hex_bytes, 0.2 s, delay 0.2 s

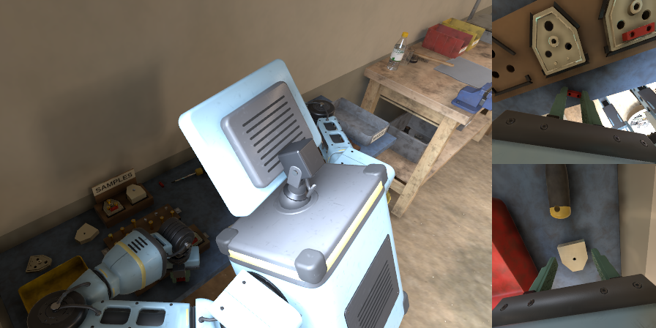R 10 932 1072, 0 100 0, -66 0 75, 64. L -122 950 519, 0 100 0, 99 0 16, 25. Base. Camera 973, 5 68 73, 100 -7 0

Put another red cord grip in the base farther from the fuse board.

8008008008008008006A28F17996BB80B7FE586FF3800800800
